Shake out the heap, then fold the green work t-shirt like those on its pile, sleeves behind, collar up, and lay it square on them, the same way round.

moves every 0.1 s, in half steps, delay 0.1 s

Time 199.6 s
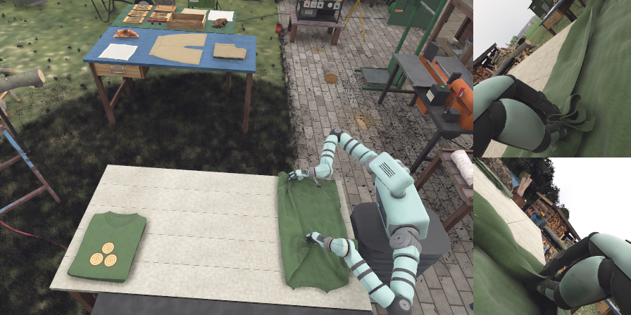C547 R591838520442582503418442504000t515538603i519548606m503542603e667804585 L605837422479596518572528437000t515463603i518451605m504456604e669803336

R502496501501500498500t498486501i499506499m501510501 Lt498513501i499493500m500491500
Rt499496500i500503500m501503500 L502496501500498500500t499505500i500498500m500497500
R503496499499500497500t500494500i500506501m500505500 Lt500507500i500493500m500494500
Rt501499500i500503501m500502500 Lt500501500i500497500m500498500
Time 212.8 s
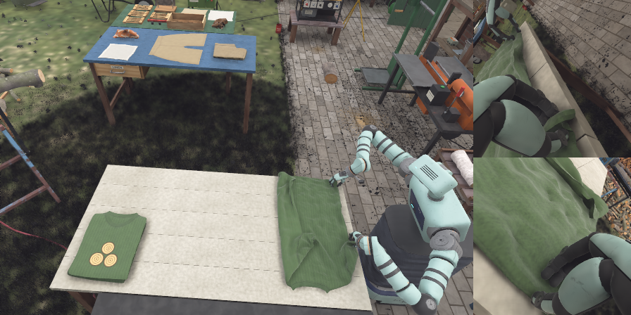C547 R658842515500600500400500505014t513528604i517553604m504554604e714794582 L661843423499600500504500400003t513466601i518451603m504448604e702814342

Rt504529485i499481492m500490496 Lt502482492i499513495m500507498
R502500501t504526484i499481491m500490495 L502500501t503478488i499516493m500508497
Rt504523487i499482492m500492497 Lt503479489
Rt505521487i501482492 L502502501t503481490i500515494m501507498
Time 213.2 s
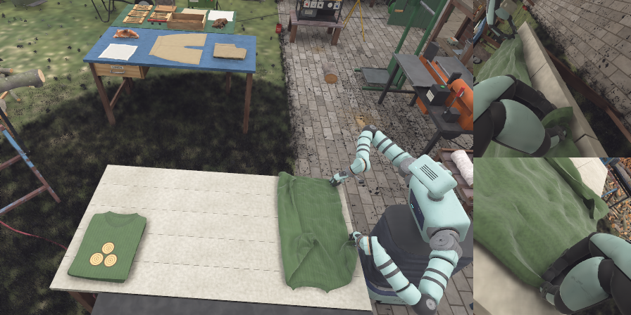C547 R658842515500600500400500505000t512538601i516549603m503550603e714794583 L661843423499600500504500400000t513464601i517451604m503451603e702814342

Rt503519490i499483493m501493498 Lt502485493i500513495m501505499
Rt502515493i496486495m501495499 Lt502488495i500511496m501504499
R503500499t502510496i497489496m501497500 Lt501491497i499508497m500503499
Rt502506498i500491497m500498500 Lt500495499i499506499m500502500
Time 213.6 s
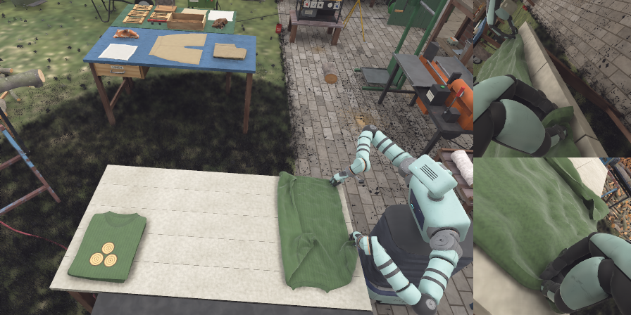C547 R659842515500600500400500505000t512540601i517548604m503548603e714794583 L661843423499600500504500400000t514464602i518451604m504452604e702814342

R502502501t502506498 Lt500494498i499506498m500502499
Ri500491497 Lt501486494i499512496m500505498
Rt502510496i499489496m501496499 Lt503480490i499516493m500508497
Rt504521488i499481491m501492496 Lt505470481i498523488m500511494
Rt506528482i498476487m501489495 Lt505469480i497523487m500512494
Rt506528481 Lt505468479
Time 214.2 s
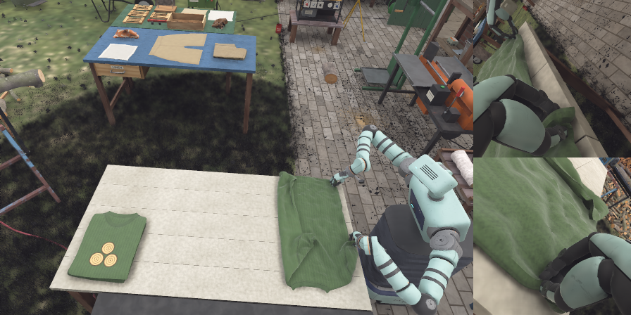C547 R659842515500600500400500505000t512539601i517548605m503548604e714794583 L661842423499600500504500400000t514464602i520453604m503453604e702814342

R502500501i499475486m501489494 Li497524487
Rt506528480m501488494
R500502500 L500502500t505468479m502509496
Li498525486
Li498526486
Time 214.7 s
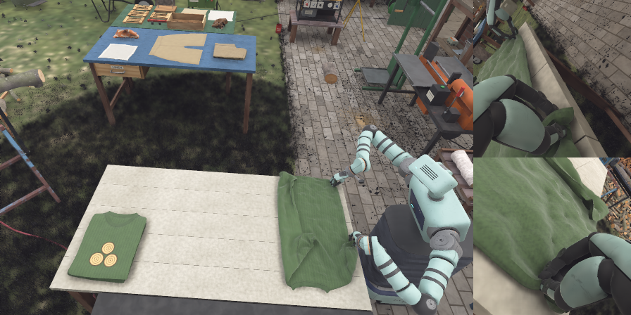C547 R659842516500600500400500505000t513540601i519548605m505548604e714794583 L661842423499600500504500400000t513463602i518452605m501456603e702814342

Ri497475486
Lt506467478m503509495
Rt505528480
R501498498501500498500 L501496498
R501492498 L501488498m501510495
R501486498499500497500 L501478498i498527485
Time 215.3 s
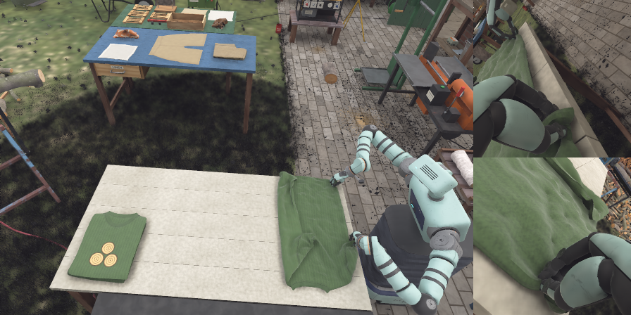C547 R659842515500600500400500505000t513541601i519548605m505548604e714794582 L661842423499600500504500400000t513463602i518452605m503456603e702814342

R500482500500500496500m499487493 L501470498
R500480500 L501464498498502499500
R498478499501500498500t506526482 L499462497
R496478500500500496500m504487494 L497462497
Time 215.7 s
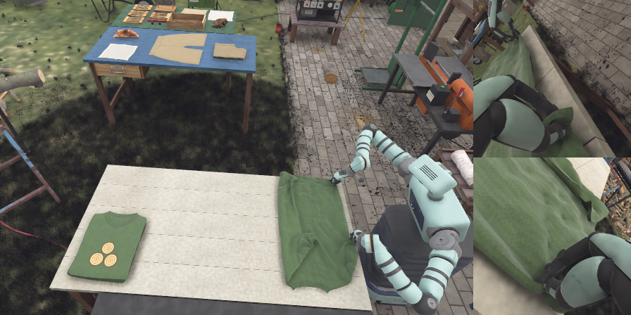C547 R658839515503600500400503505000t511544599i518543603m500548604e714792582 L660837422500600500503500400000t513463602i518452605m501457603e701810343

R496478500500502496500 L496462499500498500500
R494478500500502496500i498480488 L494462498500496500500
R491478501500500494500m501484492 L491462496500494500500
R489480500500500494500m500484491 L486464497500492500500
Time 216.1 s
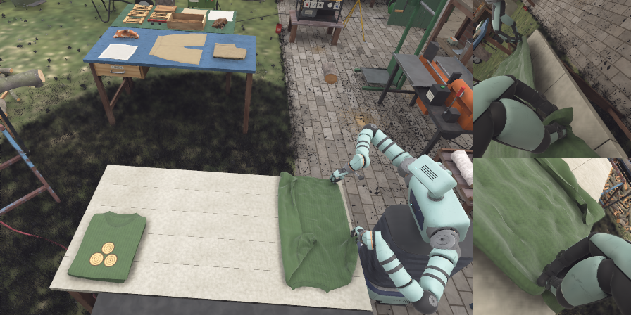C547 R657835515506600499400506505000t511546599i518542603m504550606e713790581 L659829422500600499505499400000t513463602i518452605m501457603e700806343

R489482502500500494500 L482466497500492500500
R487482501 L477470498500492500500
R487484501500500496500 L475472499500492500500
R487486501500500496500t507522484 L477476500499494502500
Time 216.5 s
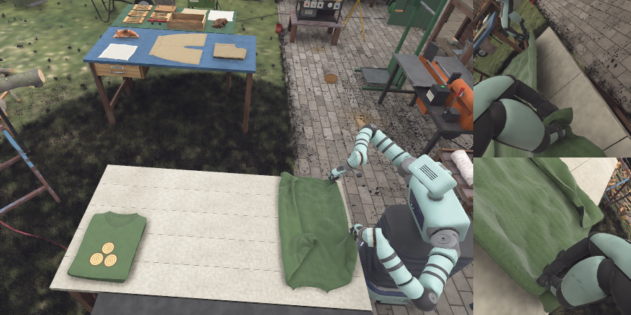C547 R654831515511599499401511505000t511546598i518542603m507550606e711789579 L655822421501600499510499401000t513463602i518452605m501457603e697803345

R489488502501500496500 L479478499499494502500
R491490501501500496500 L484482498
R494494500 L488486498500496500500
R497496501 L494492500
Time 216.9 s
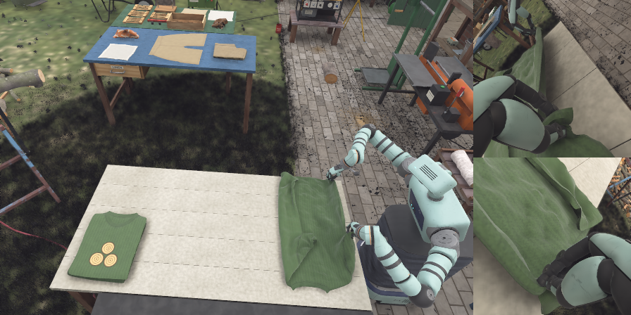C547 R651829516514599500401514505000t511546598i518542603m507550606e709788578 L649817421500600499514499401000t513463602i518452605m501457603e695801347

hold
R502496501
hold
hold
hold
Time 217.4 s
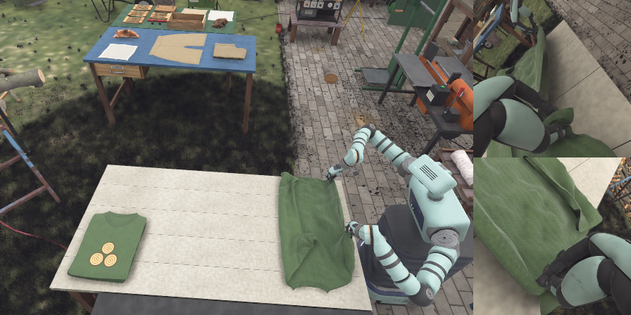C547 R650828516514599500401514505000t511546598i518542603m507550606e708788577 L648817421500600499516499401000t513463602i518452605m501457603e694800348

R498496499499500497500 L496494499502498501500
R494496500 L490490498502494501500
R489494502499500497500 L485488499500492500500
R487494501500500496500 L481486499500492500500
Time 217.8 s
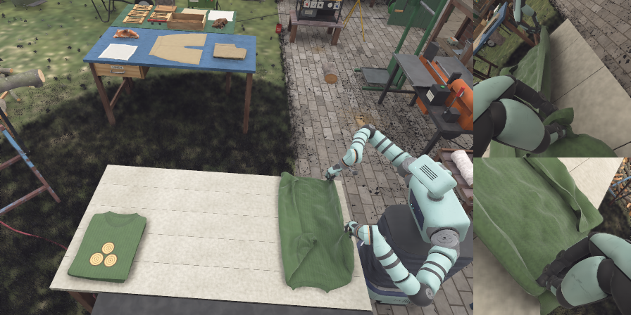C547 R649828516516599499401516505000t511546598i518542603m507550606e708788577 L647816421500600500518500402000t513463602i518452605m501457603e694800348

R487494501 L477486500499490502500
R485494501500500496500 L473486498499488502500
R482494502500500494500 L472488500502488501500
R480494501500500494500 L468488499502488501500
